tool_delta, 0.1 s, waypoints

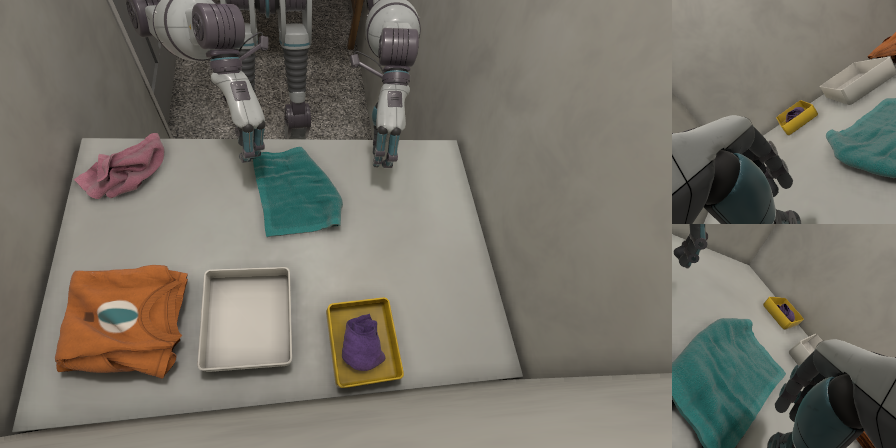R -121 721 527, -10 98 -18, 45 -12 -89, 26, tips 21 35 153, 30 81 155, 6 81 154. L 207 735 541, 1 94 -34, -4 34 94, 28, tips 22 -34 153, 30 -81 155, 6 -82 155. Base. Camera 822, 12 90 42, 99 -13 0

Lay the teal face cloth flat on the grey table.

R496528503500500501500t500500500i500500500m500501500 L504479504504499500499t500500500i500500500m500501500 B500500500
